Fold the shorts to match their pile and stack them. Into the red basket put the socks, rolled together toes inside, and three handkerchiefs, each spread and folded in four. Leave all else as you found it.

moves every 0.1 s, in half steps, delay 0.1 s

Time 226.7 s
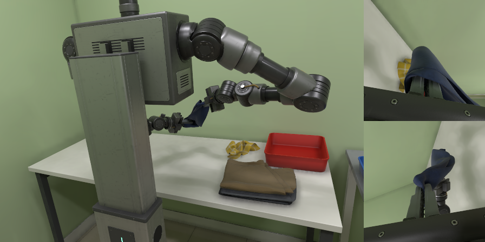C517 R522576546461541583518591463004e603549451 L505610585584522550540412472004e412595497

R497506497 L500498500492498494500
hold
hold
hold
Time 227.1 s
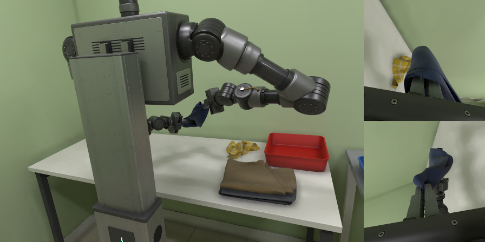C517 R521577545461541583517591463004e602551450 L505609585584521550535408480004e413595497

hold
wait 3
R500522487503500500500 L500496500489500493500
R501546473505500503500e485518458 L500492500480500488500
R496562467507500502500 L500490497473498486500
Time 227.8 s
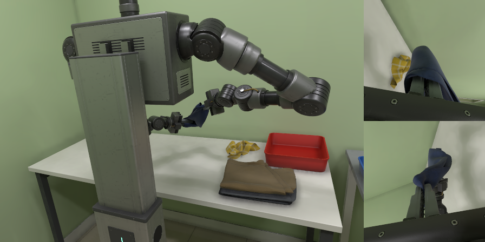C517 R521582543461539583517592464004e601552446 L505609585585521549531406486004e414595497

R494560471507502502500 L500490497473498486500
R488562479507502502500 L500490497473498486500
R486562486507502505500 L500490500473498486500
R482562491507502505500 L500490500471498488500
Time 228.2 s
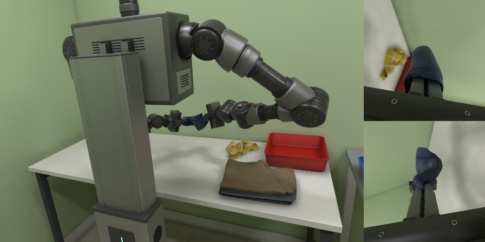C517 R519594538461535585515594469004e595559439 L505607585586522546522403505004e415594498

R482560494505502503500 L502490499471498488500
R479560500507500502500 L500490497473498486500
R477558504507500502500 L500490497473496486500
R474556509507502502500 L500490497471498488500
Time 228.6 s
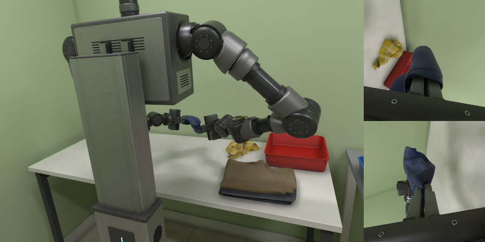C517 R516604538460530587513595472004e590565437 L505605584587523543515403521004e416594498

R470552514505502503500 L500490500471498488500e495500512
R471548522505502503500 L500490500473498489500e483502517
R471544524504500502500 L500490500473496489500e487500516
R471542527504500502500 L500490500473496489500e498500510
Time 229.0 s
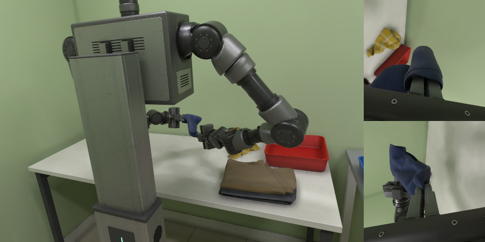C517 R510615542461526588510597477004e580574440 L505603584588524540505409541004e415594501

R470538530507502502500 L500490497471498488500e505498506
R471534534507502502500 L500490497471498488500e508500506
R473530533505502503500 L502490499474498491500
R482518523 L500494500482498494500
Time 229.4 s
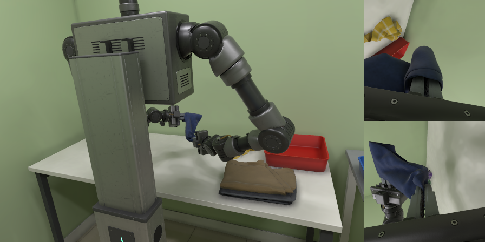C517 R505622548461521590509598480004e573580444 L505601584589524538498417556004e416594501

hold
R500500500
hold
hold
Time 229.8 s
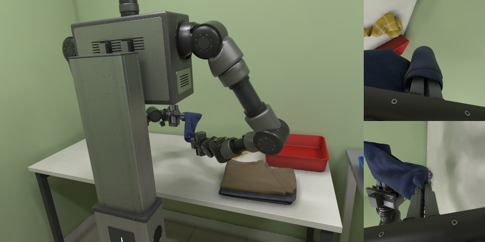C517 R503623550461521590508598481004e570582446 L505601584590524537497420560004e417594502

hold
hold
hold
hold
hold
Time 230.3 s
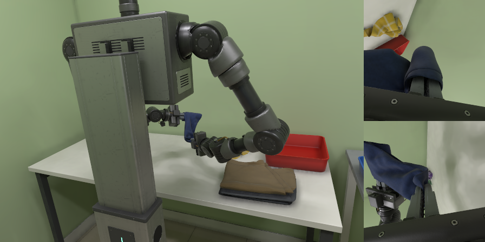C517 R503623550461521590508598481004e570582446 L505601584590524537497420560004e417594502

hold
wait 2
R493512516503500500500 L500496500489498493500
R486524533506500500500 L500494500480496488500
R480528545507502502500 L500494500473494486500
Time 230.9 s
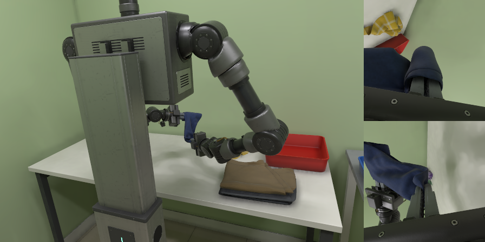C517 R502625551461519590508598482004e569582447 L505600584590524537494423563004e417594502

R480524548505502503500 L498496501473494486500
R481518549505502503500 L500494500472494485500e498500504
R483512551507502502500 L500494500472494485500e486502509
R485506554507502502500 L500494500471494488500
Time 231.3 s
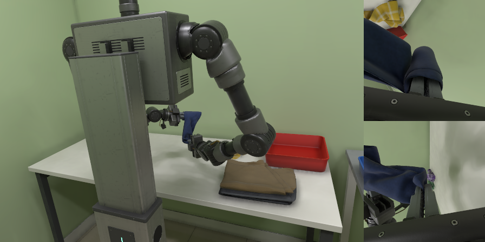C517 R498629562462514592505599487004e559587456 L505599584591522536483439578004e417594502

R485502554507502502500 L500494500473496486500
R488498554507502502500 L500492500473496486500
R488496552507504502500 L500494500472496485500
R490490550 L500492500470494486500
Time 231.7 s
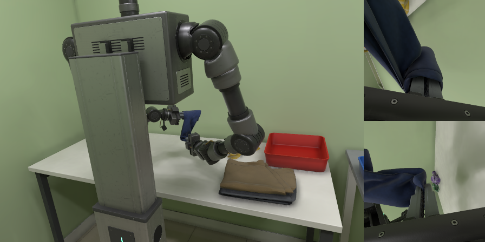C517 R496629573463508593503600492004e552589465 L505598584592520535476456587004e418594503

R491486549504502502500 L500494500471494488500e497500503
R494482549507502502500 L502492499473496486500
R495484544507502502500 L500496500474496488500
R498488528 L500496500482498491500
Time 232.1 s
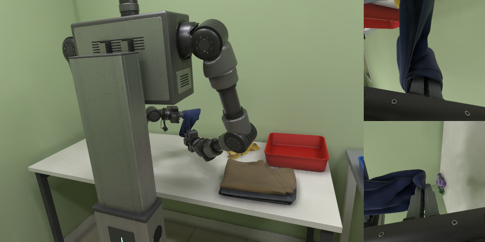C517 R494626583465503594501600497004e547589472 L505597584592518535470476592004e418594503

R499496511
L502498499499500498500
hold
hold
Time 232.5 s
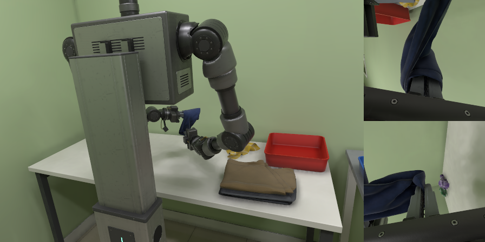C517 R494625584465503594501600497004e547589473 L505597584592517534470479593004e418594503

R499502498
R499502498500500500536
R500502494
R504502489
R511504470
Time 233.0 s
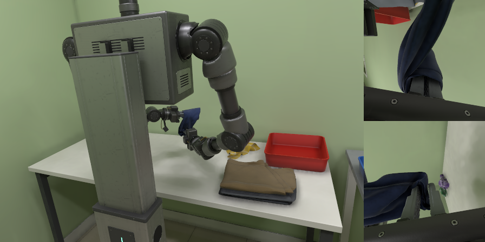C517 R494625584465503594501600497023e546589473 L505597584592517534470479593004e418594503

R519506451
R530500436e544496450
R536490431500500500500e553490445
R539486431
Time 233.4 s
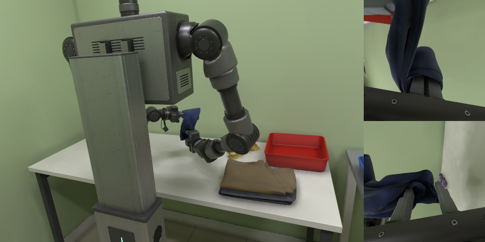C517 R499626574465503594501600497040e554589463 L505597584592517534469479593004e418594503

R534486435
R522492458
R509494482
hold
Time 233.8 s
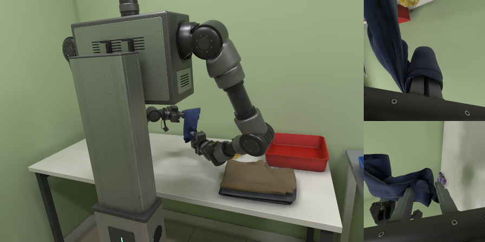C517 R504623563465504594501600497040e560587455 L505597584592517534469479593004e418594503

hold
hold
hold
R513478494498500510540
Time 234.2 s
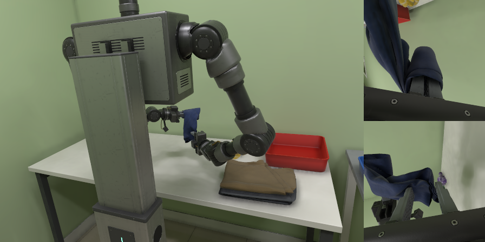C517 R504623563465503594501600497040e561587455 L505597584592517534469479593004e418594503

R525454489497500518540
R535440486495500525540
R532440489497500524540
R528436502499500517534
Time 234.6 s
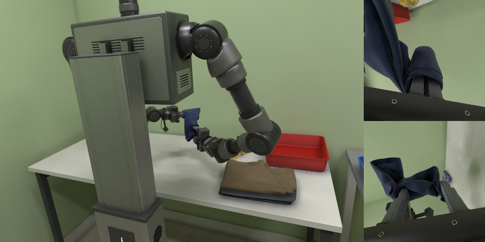C517 R508616562465502594491599495066e566584452 L505597584592517534469479593004e418594503

R521430522
R518426534
R517432533
R512456521
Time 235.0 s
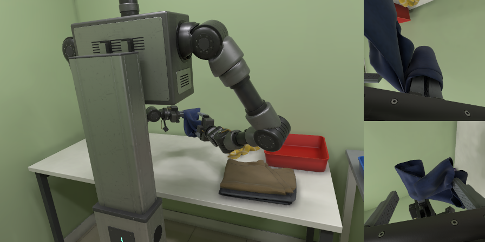C517 R514601565465500594484598494100e574579453 L505597584592517534469479593004e418594503

hold
hold
hold
hold
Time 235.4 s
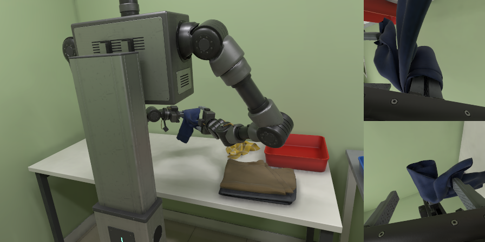C517 R515597567465500594484598494100e575579453 L505597584592517534469479593004e418594503

hold
hold
hold
hold
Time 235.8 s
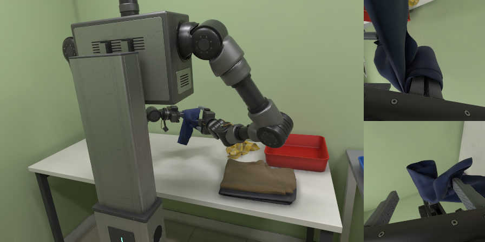C517 R515597567465500594484599494100e575579453 L505597584592517534469479593004e418594503

hold
hold
hold
hold
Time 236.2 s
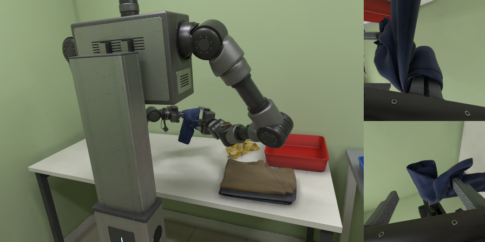C517 R515597567465500594484599494100e575579453 L505597584592517534469479593004e418594503

hold
hold
hold
hold
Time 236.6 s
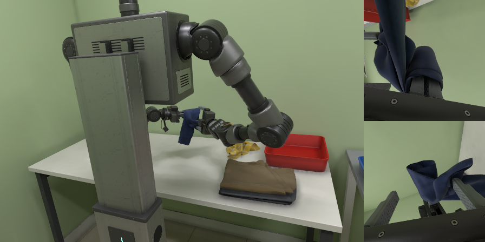C517 R515597567465500594484599494100e575579453 L505597584592517534469479593004e418594503

hold
hold
hold
hold
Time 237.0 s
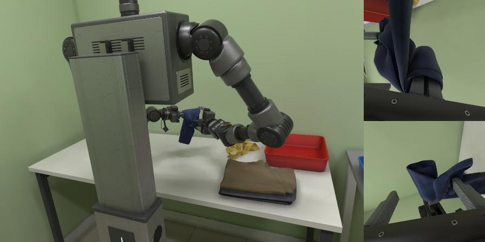C517 R515597567465500594484599494100e575579453 L505597584592517534469479593004e418594503

hold
hold
hold
hold
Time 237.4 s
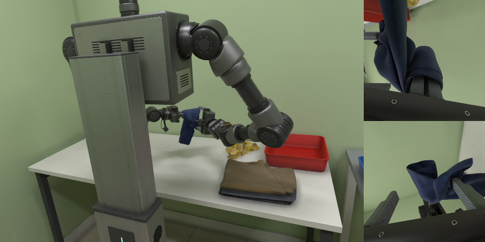C517 R515597567465500594484599494100e575579453 L505597584592517534469479593004e418594503

hold
hold
hold
hold
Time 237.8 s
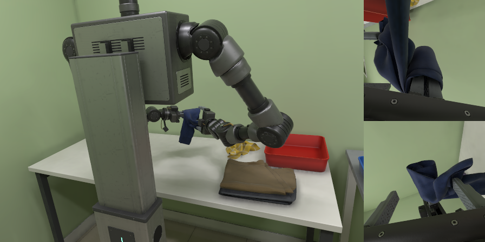C517 R515597567465500594484599494100e575579453 L505597584592517534469479593004e418594503

hold
hold
hold
hold
